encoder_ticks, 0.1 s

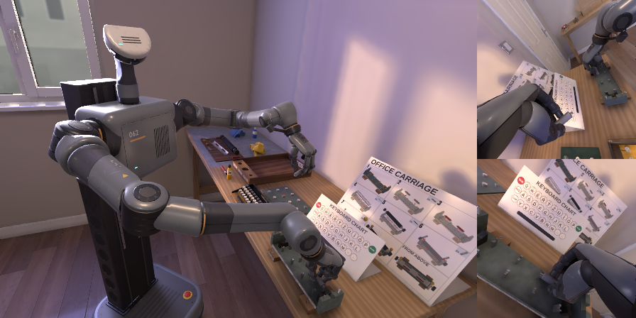R joints 71 26 -72 58 79 -43 -2, 730 -5 54, 0 -1 -100, 69 72 -1, 10, tips 16 32 124, 25 59 125, 6 59 125, -13 42 58. L joints 31 72 -20 120 65 -74 29, 582 268 233, 0 1 -100, -96 29 0, 9, tips 17 -33 123, 25 -59 125, 6 -59 125, -13 -42 58. Torso joints 634. Base. Camera 723 -563 630, -39 82 -41, 89 45 5
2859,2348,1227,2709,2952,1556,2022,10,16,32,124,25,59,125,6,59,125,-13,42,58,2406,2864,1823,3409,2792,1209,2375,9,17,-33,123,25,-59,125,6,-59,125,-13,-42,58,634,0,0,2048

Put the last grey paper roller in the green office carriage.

2858,2349,1227,2710,2952,1556,2023,13,16,32,124,25,60,125,6,61,125,-13,41,59,2407,2864,1823,3409,2792,1209,2376,0,18,-40,121,25,-56,124,6,-56,123,-13,-41,59,633,0,0,2048
